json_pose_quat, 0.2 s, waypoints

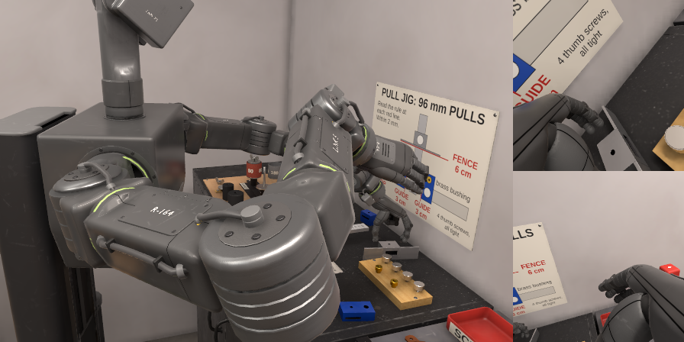R 493 -37 325, 20 72 -66, 97 -25 3, 81, tips 13 -10 103, 18 89 104, 3 90 105, -11 90 102, -24 88 86. L 613 260 51, 0 0 -100, -100 -8 0, 59, tips 13 -3 104, 20 -75 106, 5 -76 105, -8 -34 55, -18 -32 50. Base. Camera 274 -731 561, 0 95 -33, 100 0 2
{"right": {"position": [0.493, -0.037, 0.325], "rotation": [0.241, -0.716, -0.565, -0.332], "gripper": 0.081, "thumb": [0.013, -0.010, 0.103], "index": [0.018, 0.089, 0.104], "middle": [0.003, 0.090, 0.105], "ring": [-0.011, 0.090, 0.102], "little": [-0.024, 0.088, 0.086]}, "left": {"position": [0.613, 0.260, 0.051], "rotation": [0.001, -0.736, 0.677, -0.002], "gripper": 0.059, "thumb": [0.013, -0.003, 0.104], "index": [0.020, -0.075, 0.106], "middle": [0.005, -0.076, 0.105], "ring": [-0.008, -0.034, 0.055], "little": [-0.018, -0.032, 0.050]}, "base": [0.000, 0.000, 0.000]}

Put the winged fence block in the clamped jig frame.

{"left": {"position": [0.613, 0.261, 0.040], "rotation": [-0.002, -0.736, 0.677, 0.002], "thumb": [0.013, -0.004, 0.104], "index": [0.020, -0.075, 0.105], "middle": [0.005, -0.075, 0.105], "ring": [-0.008, -0.033, 0.055]}}
